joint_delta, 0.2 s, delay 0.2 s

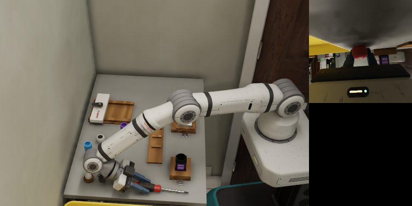R joints -8 76 48 20 109 20, 599 145 19, -81 22 -55, -26 -96 1, 33. Torso joints 492. Camera 695 1016 1262, -11 -72 -68, -99 14 0

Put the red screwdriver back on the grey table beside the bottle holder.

R500499501500500500517
